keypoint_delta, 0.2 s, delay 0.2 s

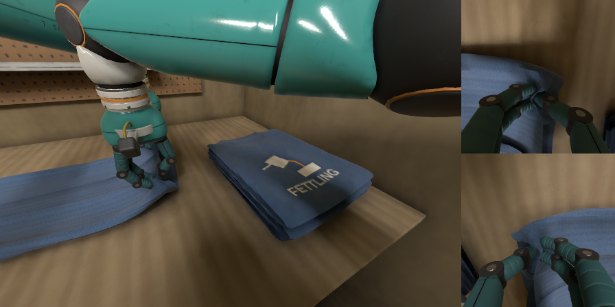R -156 198 247, -4 99 10, -91 0 -41, 0, tips 0 -8 146, 12 10 146, -12 8 148. L -228 198 409, -2 100 8, 91 -1 42, 0, tips 0 3 145, 12 -10 147, -12 -11 145. Base. Head 1 30. Camera 264, 0 50 87, 100 0 0

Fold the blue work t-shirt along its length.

R497470497500499501509500505t500534477i500476488m500470483 L496470499504499502504500502t500469478i500528484m500524487 B500500500
